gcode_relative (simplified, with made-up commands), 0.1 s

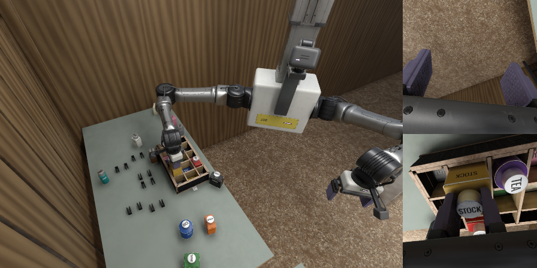R 403 -469 130, 0 -1 -100, -75 -66 1, 30. L 552 192 334, 0 0 -100, 0 -100 0, 94. Camera 1001 -194 961, -70 -16 -70, -23 97 0

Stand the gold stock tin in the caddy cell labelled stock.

T1 G91 G1 X0.1 Y-0.1 Z-9.0 A0.0 B0.0 C0.0 S0.2
